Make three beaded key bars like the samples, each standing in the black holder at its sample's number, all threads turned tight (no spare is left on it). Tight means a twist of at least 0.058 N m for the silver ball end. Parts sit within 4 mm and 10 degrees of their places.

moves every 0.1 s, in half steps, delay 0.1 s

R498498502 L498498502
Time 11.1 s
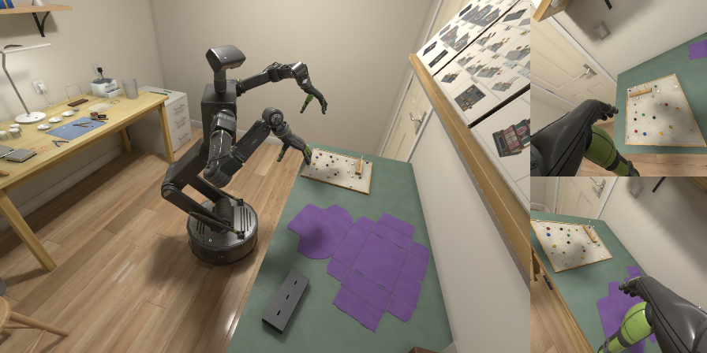C537 R535643478500600500599500510096t515488623i521606624m504606625r487607622l472604602e461644448 L566628568499600500400499491096t515512623i521394624m504394625r487393622l472396602e518601638

R487498501
R469496499
R449496497
R433496495
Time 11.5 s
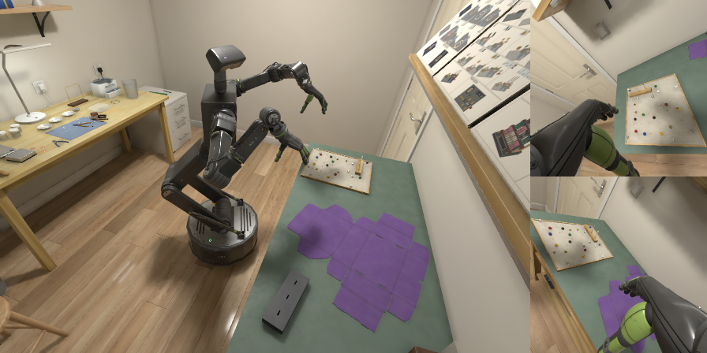C537 R527643477501600500599499510096t515488623i521606624m504606625r487607622l472604602e459649449 L566628568499600500400499491096t515512623i521394624m504394625r487393622l472396602e518601638

R431496497e479540510
R441498497e476526507
R455498498e477514503
R467498499e481508502
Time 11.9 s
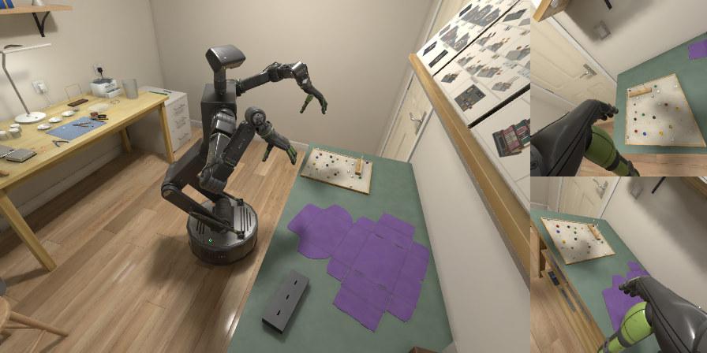C537 R517643476501600501599499510096t515488623i521606624m504606625r487607622l472604602e455655450 L566628568499600500400499491096t515512623i521394624m504394625r487393622l472396602e518601638

R482496500
hold
R497498503
hold
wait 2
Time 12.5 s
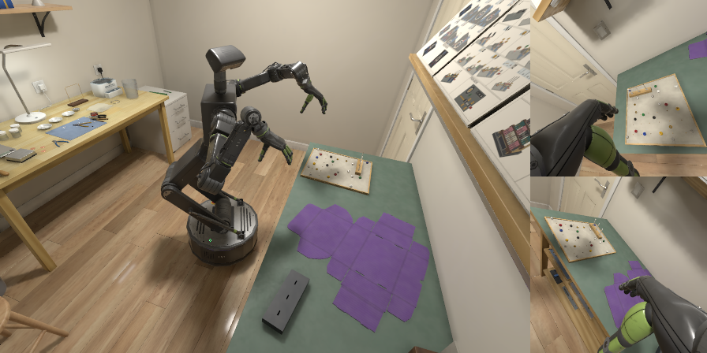C537 R515643476500600500599500510096t515488623i521606624m504606625r487607622l472604602e453656450 L566628568499600500400499491096t515512623i521394624m504394625r487393622l472396602e518601638

R498496502
R497494503
hold
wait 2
B502499496
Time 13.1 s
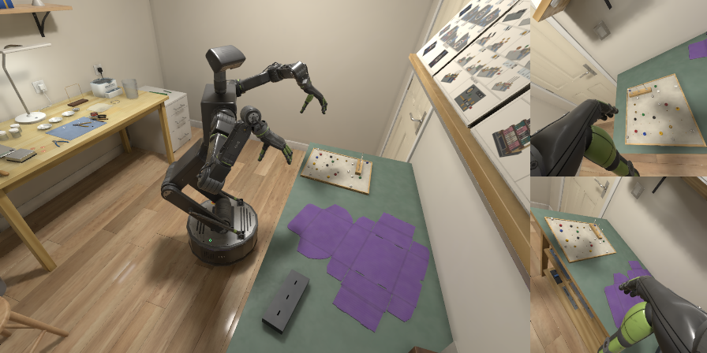C537 R515643476500600500599500510096t515488623i521606624m504606625r487607622l472604602e454655450 L566628568499600500400499491096t515512623i521394624m504394625r487393622l472396602e518601638

B508495486
B516490471
B525486457
B531482445
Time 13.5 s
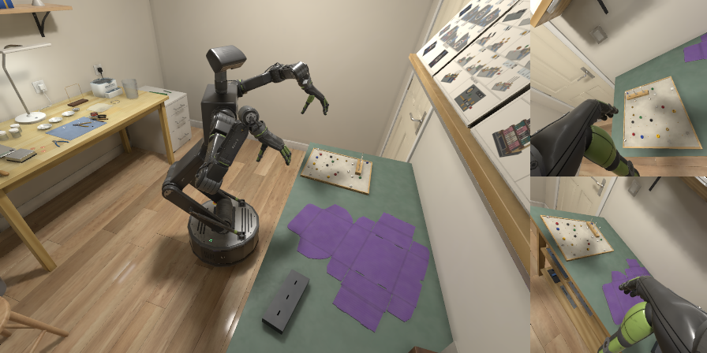C537 R512642470501600500600499504096t515488623i521606624m504606625r487607622l472604602e450655447 L569627559499600500400499497096t515512623i521394624m504394625r487393622l472396602e529601628

B536478436
B539474429
B541473425
B541473425
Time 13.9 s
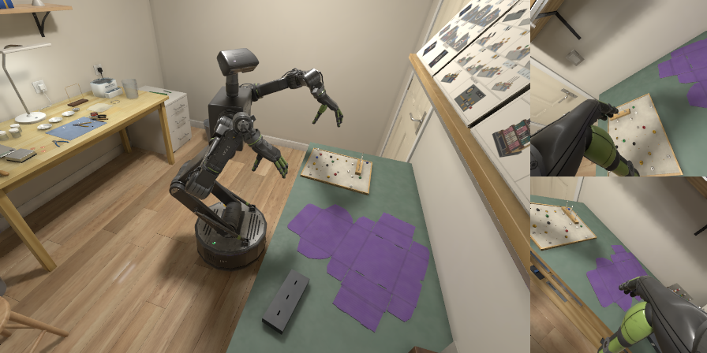C537 R505643446500600500598500482096t515488623i521606624m504606625r487607622l472604602e439655438 L580628520499600500402499519096t515512623i521394624m504394625r487393622l472396602e553601600

B540475428
B538477432
B532480441
B526483452
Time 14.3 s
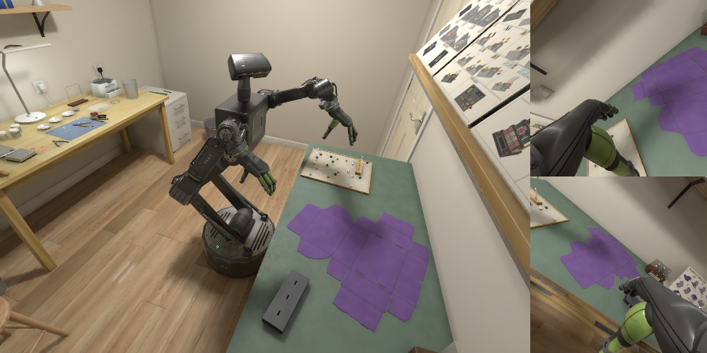C537 R494643426500600500593500463096t515488623i521606624m504606625r487607622l472604602e427655432 L582628484499600501408499538096t515512623i521394624m504394625r487393622l472396602e572601568

B520488465
B512493479
hold
hold
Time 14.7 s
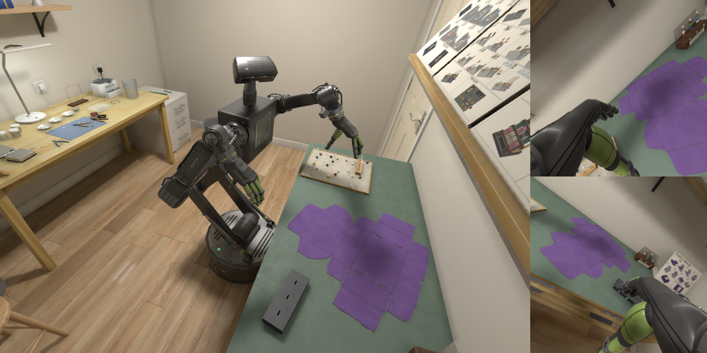C537 R489643420501600500590500456096t515488623i521606624m504606625r487607622l472604602e423655430 L581628471499600501411499545096t515512623i521394624m504394625r487393622l472396602e577600556

hold
hold
hold
hold
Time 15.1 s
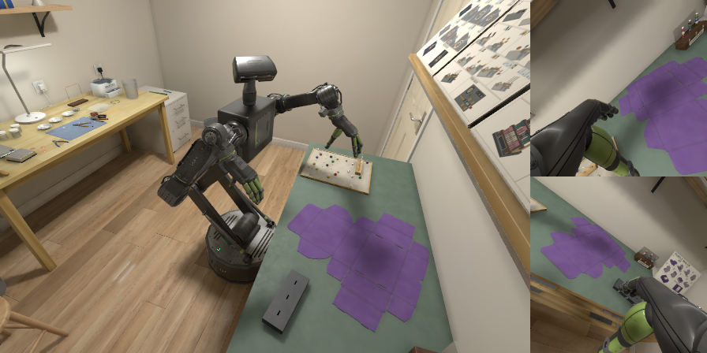C537 R488643420500600500590500456096t515488623i521606624m504606625r487607622l472604602e423655431 L581628472499600500410499544096t515512623i521394624m504394625r487393622l472396602e576601556

R500498502
hold
hold
hold
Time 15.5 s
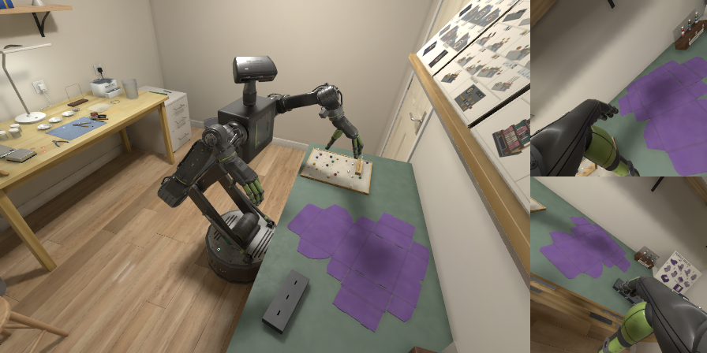C537 R489643420500600500590500456096t515488623i521606624m504606625r487607622l472604602e423655430 L581628472499600500410499544096t515512623i521394624m504394625r487393622l472396602e576601556

hold
Lr500504501
Li501500500m501500500r500524499l501512505
Li502500500m502500500r501557481l505543504
Li502500500r502558455l507562480
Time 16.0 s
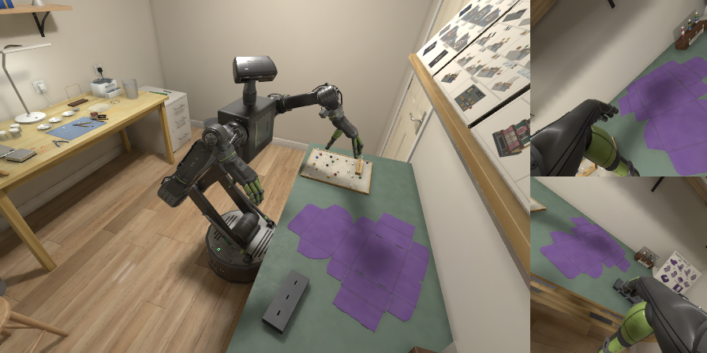C537 R489643420500600500590500456096t515488623i521606624m504606625r487607622l472604602e423655430 L581628472499600500410499544096t515512623i522395624m505394625r487425619l474414609e576601556

Lr503535451l505548456
Lr501510470l502519460
Ll500501477
Lr500500498l501500495
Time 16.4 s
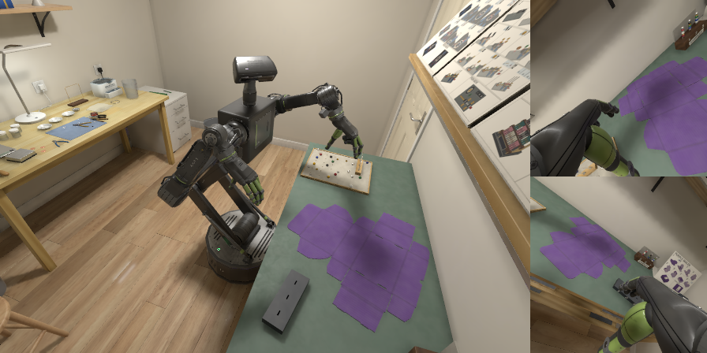C537 R488643420500600500590500456096t515488623i521606624m504606625r487607622l472604602e423655430 L581628472499600500410499544096t515512623i523394624m506394625r490460571l478462565e576601556

L501496504t500492501i500511501m500508500r500499495l501500496
L502488511t500488501i500515501m500512500
L505490522498500498500t500486501i501513500m500512500l500499498
L512516539t500488500i501511500m500512500
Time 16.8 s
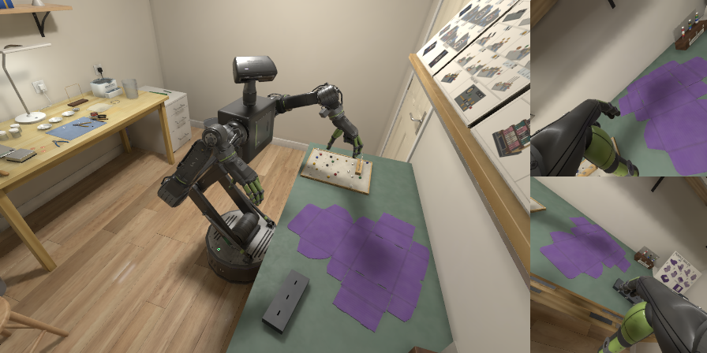C537 R488643420500600500590500456096t515488623i521606624m504606625r487607622l472604602e423655430 L581627473499600500410499545082t515502624i523408625m506403625r490460567l479461560e577600557

L521544554t500487500i500512500m500512500
L523556561500498500500t500487500i500512500m500512500
L523556561t500488500i500512500m500512500
L522556558t500490500i500512500m500512500
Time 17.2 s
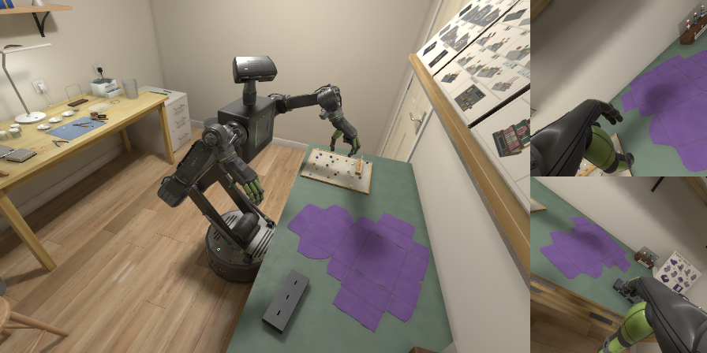C537 R489643420500600500590500456096t515488623i521606624m504606625r487607622l472604602e423655430 L586637485500600499410501544047t515485624i524424625m506421625r490460566l479461560e585607569

L520556558t500491500i500510500m500512500e526530559
L520556560t500491500m500507500
L522556560t500497500i500503500m500505500
L523556561500498500500t500496500m500503500
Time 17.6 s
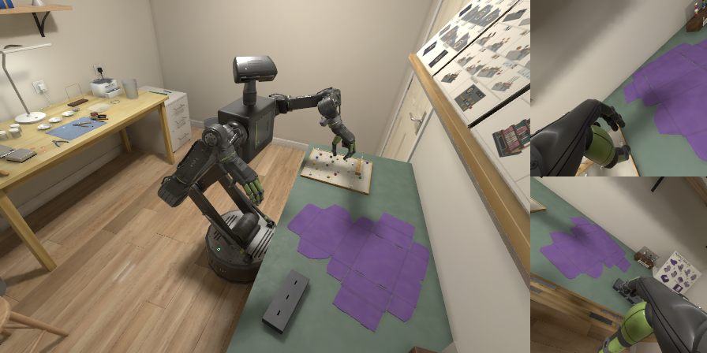C537 R488643420501600500590500456096t515488623i521606624m504606625r487607622l472604602e423655431 L590648496500600500410501544027t515475625i524434625m506431625r490460566l479461560e590614582

L523556561t500496499i500503499m500503499
L522556560t500499500i500501500m500501500
L522556560t500496499i500502499m500502499
L522556560t500500501i500499500m501500500e500530564
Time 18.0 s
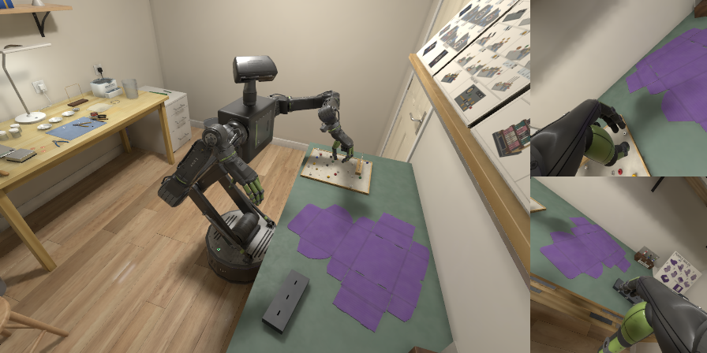C537 R489643420501600500590500456096t515488623i521606624m504606625r487607622l472604602e423655431 L595662510500600499410501543022t515472624i524436625m506435625r490460566l479461560e592623596

L522556558500498500500e497526561
L522556558
L522556560
L522556560t500500499
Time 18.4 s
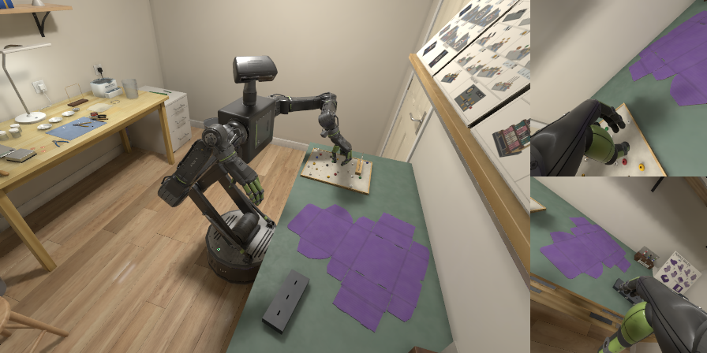C537 R488643420501600500590500456096t515488623i521606624m504606625r487607622l472604602e423655431 L600673521501600499409501542022t515472625i524435625m507435625r490460566l479461560e591629610

L522554558
L521552554
L516544547500498500500
L511532535
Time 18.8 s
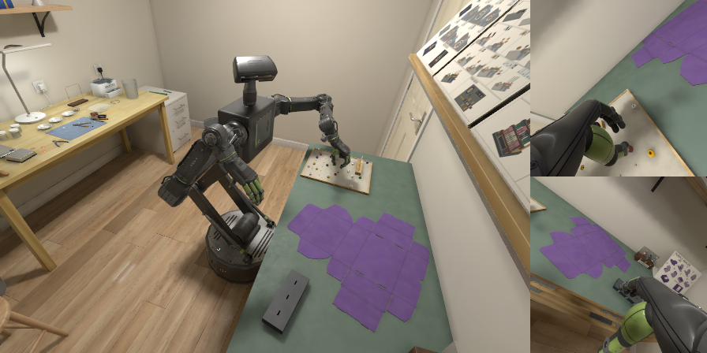C537 R488643420501600500590500456096t515488623i521606624m504606625r487607622l472604602e423655431 L604686533500600499409501542022t515472624i524435625m507435625r490460566l479461560e587635622

L507518522
hold
L502500502
hold
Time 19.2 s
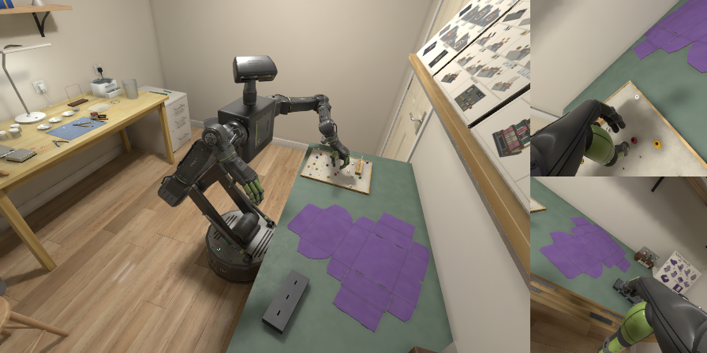C537 R488643420501600500590500456096t515488623i521606624m504606625r487607622l472604602e423655431 L605689536500600500409501541022t515472624i524435625m507435625r490460566l479461560e586636624

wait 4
L502498502
hold
L501498504
hold
L500498502
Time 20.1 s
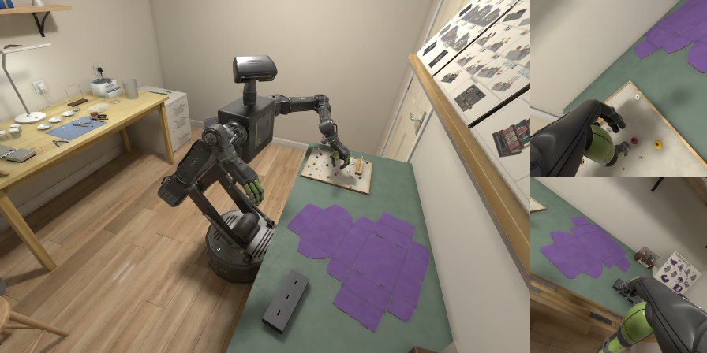C537 R488643420501600500590500456096t515488623i521606624m504606625r487607622l472604602e423655431 L605688536500600500409501541022t515472624i524435625m507435625r490460566l479461560e586636625

hold
L498514500
L496534499
L494544499e502514492
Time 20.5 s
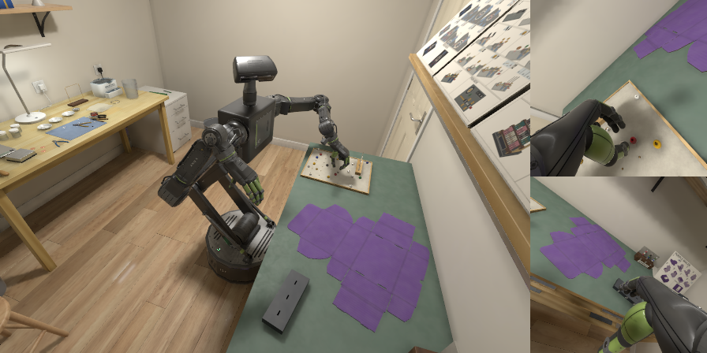C537 R488643420501600500590500456096t515488623i521606624m504606625r487607622l472604602e423655431 L605693536500600500409500541022t515472624i524435625m507435625r490460566l479461560e586638624

L496544499
L500534500
L500526502
L500514502
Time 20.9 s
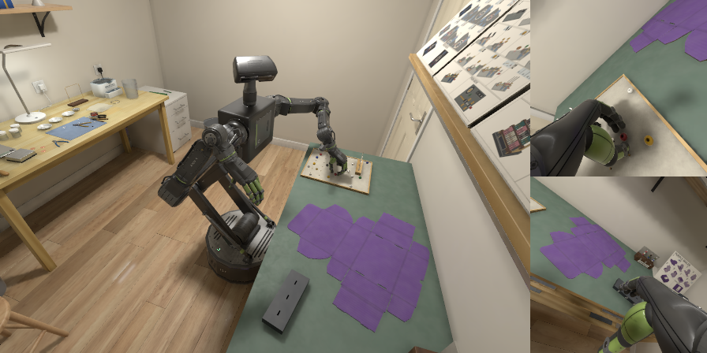C537 R488643420501600500590500456096t515488623i521606624m504606625r487607622l472604602e423655431 L605700536500600500409501541022t515472624i524435625m507435625r490460566l479461560e586641623

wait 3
L500500502
L502502502
hold
L502502502
hold
hold
Lt500496500i500504500m500504500
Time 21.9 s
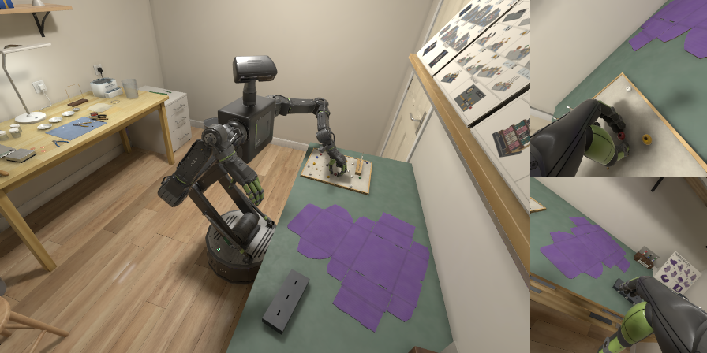C537 R488643420501600500590500456096t515488623i521606624m504606625r487607622l472604602e423655431 L605701536500600499409501541022t515472624i524435625m507435625r490460566l479461560e586641623

hold
Li500504500m500504500
Lt500496500i500504500m500504500
Lt500496500i500504500m500504500
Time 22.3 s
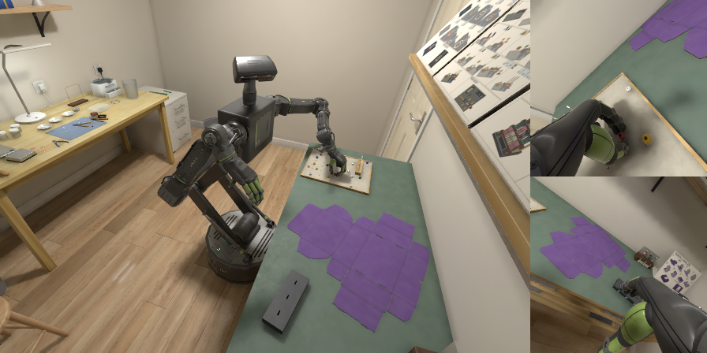C537 R488643420501600500590500456096t515488623i521606624m504606625r487607622l472604602e423655431 L604700536500600499409500541015t515470624i524440625m507439625r490460566l479461560e586641623

Lt500495500i500504500m500505500
Lt500495500i500504500m500505500
Lt500499500i500504500m499500500
Li500505500
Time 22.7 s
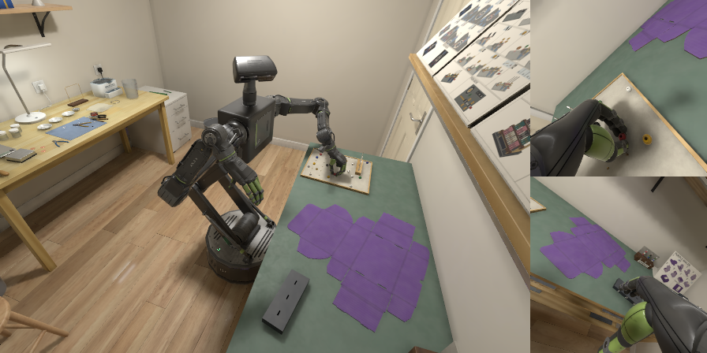C537 R488643420501600500590500456096t515488623i521606624m504606625r487607622l472604602e423655431 L605700536500600499409501541010t515468625i524445625m506442626r490460566l479461560e586641623

hold
Lt500492498i499501499m500504499r500500499l500500499
Lt501489497i499501498m500505498r500500497l500500497
Li499501499l501500497
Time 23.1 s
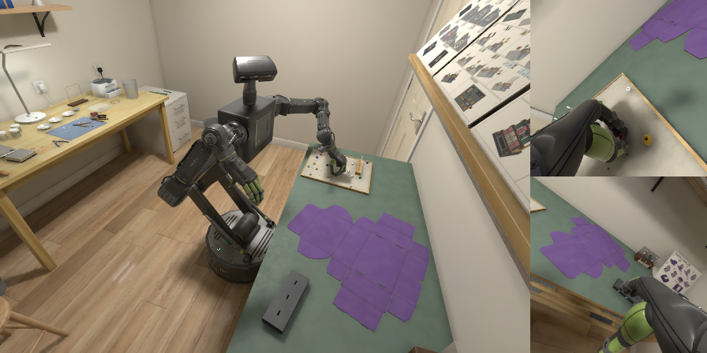C537 R488643420501600500590500456096t515488623i521606624m504606625r487607622l472604602e423655431 L605700536500600499409501541007t515467624i524445625m506443625r490460564l478461558e586641623

Li499503499m500504499r500500497
Lr500500497l501499498
Lt500492498l500500498
Lm500504498r500500497l500500498
